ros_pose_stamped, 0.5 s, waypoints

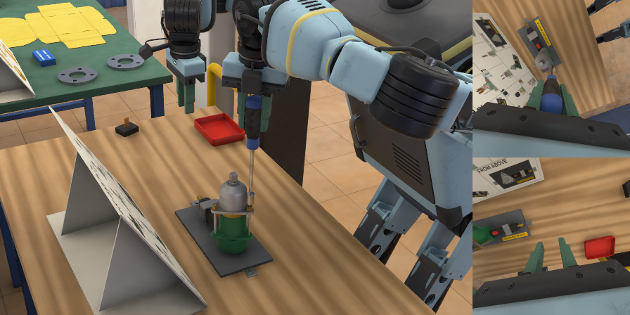R 434 -274 211, 0 0 -100, -1 -100 0, 30. L 430 35 313, 1 -3 -100, -75 67 -2, 29. Base. Camera 925 925 849, -39 -76 -51, -89 45 2
right_pose: {position: {x: 0.4340, y: -0.2740, z: 0.2110}, orientation: {x: 1.000, y: -0.003, z: 0.000, w: 0.001}}
right_gripper: {position: 0.0297}
left_pose: {position: {x: 0.4295, y: 0.0348, z: 0.3128}, orientation: {x: 0.409, y: -0.913, z: 0.014, w: 0.003}}
left_gripper: {position: 0.0290}
base: {forward: 0.0000, left: 0.0000, turn_left: 0.000}

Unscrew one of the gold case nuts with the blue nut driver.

right_pose: {position: {x: 0.4340, y: -0.2742, z: 0.2109}, orientation: {x: 1.000, y: -0.003, z: 0.000, w: 0.001}}
left_pose: {position: {x: 0.4287, y: 0.0366, z: 0.3122}, orientation: {x: -0.170, y: -0.985, z: 0.011, w: 0.007}}
left_gripper: {position: 0.0000}
